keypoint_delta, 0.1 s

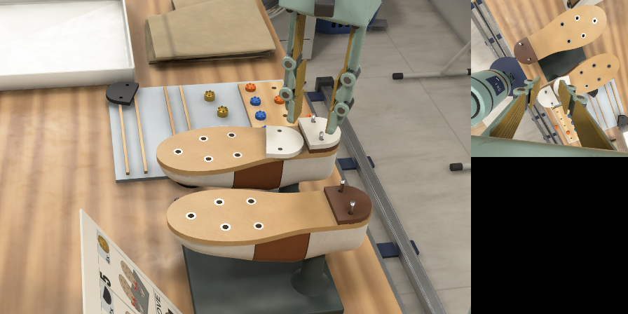R 143 615 899, -1 100 0, -92 -1 39, 46. Base. Camera 1737, 3 62 79, 100 -5 0

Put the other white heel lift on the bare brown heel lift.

R485507514514499451489501548 B500500500
